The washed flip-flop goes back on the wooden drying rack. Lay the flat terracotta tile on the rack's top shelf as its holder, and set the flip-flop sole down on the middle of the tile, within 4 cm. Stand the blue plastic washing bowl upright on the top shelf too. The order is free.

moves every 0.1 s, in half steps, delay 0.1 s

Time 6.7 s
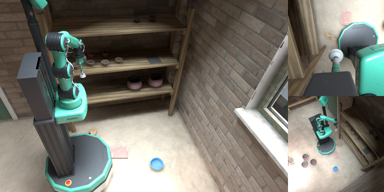C542 R397734562500600502526502403040e395627490

R501528498e499530502
R501536498e501536503
R501542498e499540504
R501550498e500542507
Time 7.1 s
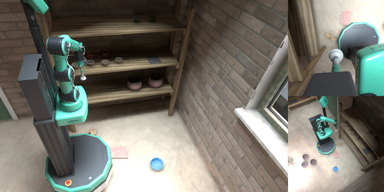C542 R397740562500600502526502403040e395633490

R502550497e500542507
R502544497e501542503
R503542499e501542503
R501542498e501542503
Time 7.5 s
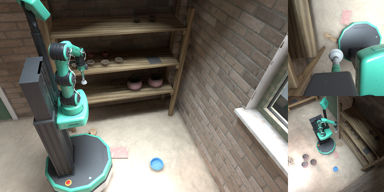C542 R397750561500600502526502403040e395642490

R501540498e501540503
R501538498e500540500
R501540498e501540503
R501538498e501540503
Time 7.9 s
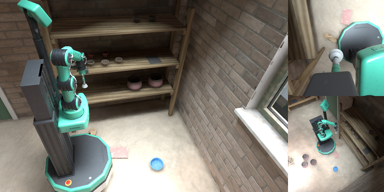C542 R397759561500600502526502403040e395651490

R501538498e501540503
R500538500e500540500
R500538500e500542500
R501540498e501542503
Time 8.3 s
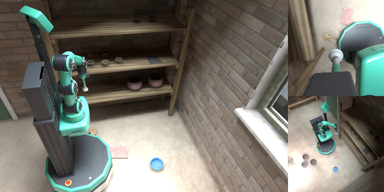C542 R397768562500600502526502403040e395660490

R503540499e501540503
R501540498e501540503
R501540498e500540500
R501538498e500540500
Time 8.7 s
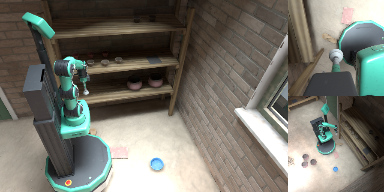C542 R397777562500600502526502403040e395669491

R501540498e501540503
R501540498e501540503
R501538498e499540502
R501536498e500542500
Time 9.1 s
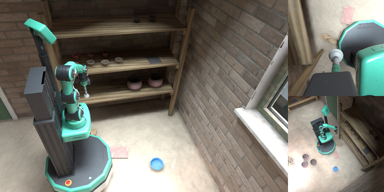C542 R397785562500600502526502403040e395677491

R500538500e500542500
R500540500e501542503
R501542498e501542503
R501542498e501542503
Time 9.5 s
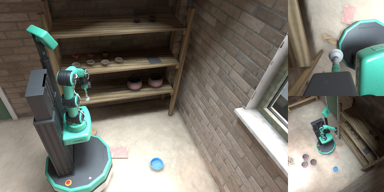C542 R397794562500600502526502403040e395686490

R501542498e501542503
R501542498e501542503
R501542498e501542503
R501540498e499542502
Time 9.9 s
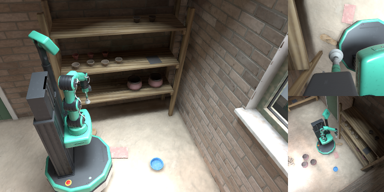C542 R397803562500600502526502403040e395695490

R503538499e500540500
R503536499e500542500
R500532500e499540497
R500526500e501538496
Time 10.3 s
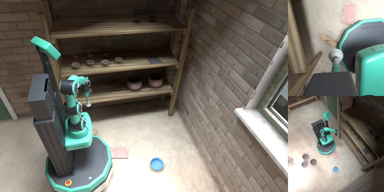C542 R397812562500600502526502403040e395704490

R501518498e499526497
R501510498e500512500
hold
hold
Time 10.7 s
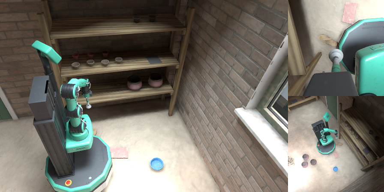C542 R397816562500600502526502403040e395710489

hold
R512520500500502500500
R525542502500504500500
R538564503497508501500
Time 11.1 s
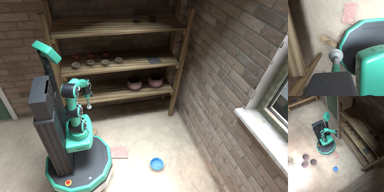C542 R398819562500600502525502403040e395710490

R548576503498510499500
R554586502498510499500
R556590498500510500500
R557592497501510498500
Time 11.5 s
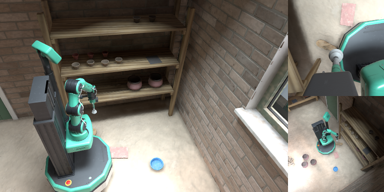C542 R409836562500600500518500402040e398712503

R557590497499510497500
R558592495499510497500
R558592492498512499500
R555590488498512499500
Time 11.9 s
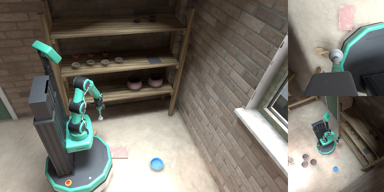C542 R421856561500600498510498401040e406719520

R558590485499510497500
R556590484501510498500
R555590481500510500500
R556590479498510499500
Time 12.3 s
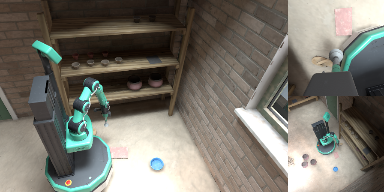C542 R433876558499600497502497400040e418731533

R555590478499510497500
R554590475499510497500
R553588473498510499500
R552588472500510500500
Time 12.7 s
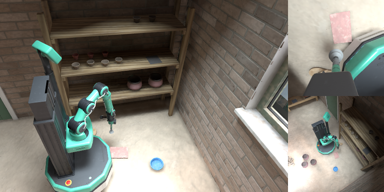C542 R445896553499600495495495400040e432748540

R548588469500510500500
R546590470498510499500
R542594472498508499500
R535598475501506498500
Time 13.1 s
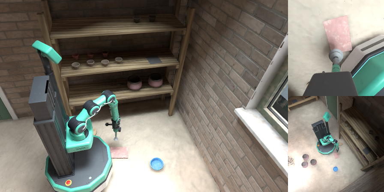C542 R455916547497600493487493401040e445766540

R527600480501506498500
R519596486
R514590490501504498500
R508578495501502498500
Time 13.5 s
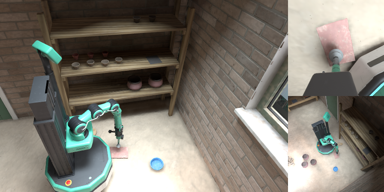C542 R460937543497600493484493402040e452788538

R503566499
R502550501
R502536501
R502518501
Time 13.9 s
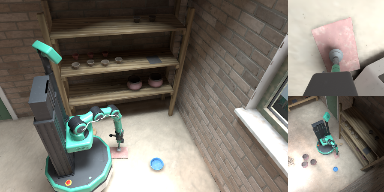C542 R461950542497600493483493402040e452803537

R500506500
hold
R498498499
R498498499
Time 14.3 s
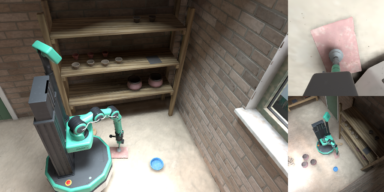C542 R461952542497600494483493402040e452806537

R494508498
R489520498
R489526498
R494524498
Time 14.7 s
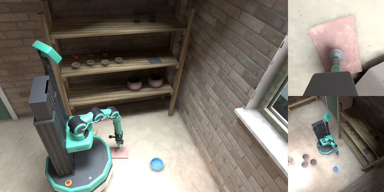C542 R459955542497600493483493402040e451808537

R498520499
R498516499501500498460
R500510500
R500506500500500500500
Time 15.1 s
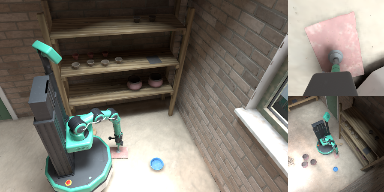C542 R459959542498600494483493402040e450812536

hold
hold
hold
hold
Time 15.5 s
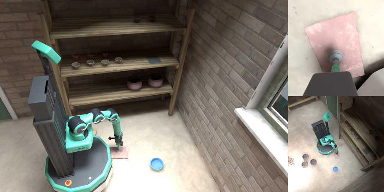C542 R459959542498600494483493402000e449813536

R511494509
R524488518
R545488534
R554490545500498500500
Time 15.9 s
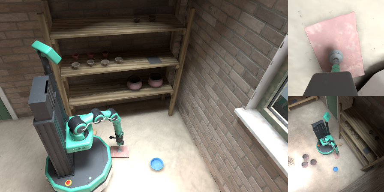C542 R462958544497600494483493402000e450813536

R549474553500488500500
R533458555500476500500
R507450545500468500500
R483448530500464500500
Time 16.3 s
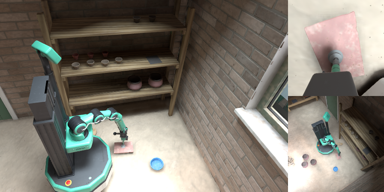C542 R471953555498600494495494400000e450812537

R471446522500462500500
R471444522502462501500
R470446521501464503500
R470446521499464502500
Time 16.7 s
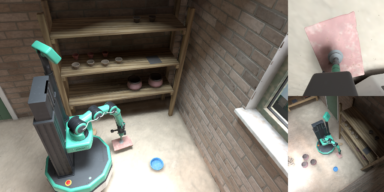C542 R465942560500600495523495403000e447800543

R471446519499462502500
R471446519499462502500
R469448518499464502500
R467448517500464500500
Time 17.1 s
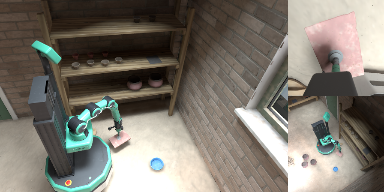C542 R458931564501600495549495413000e443788547

R469446515500464500500
R470446516500464500500
R469446518499462502500
R467446514499462502500
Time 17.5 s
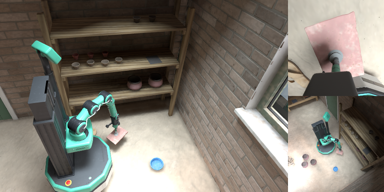C542 R451920568503600496571496430000e437777550

R468446513502464501500
R468446513500464500500
R468448513500462500500
R470446514500462500500
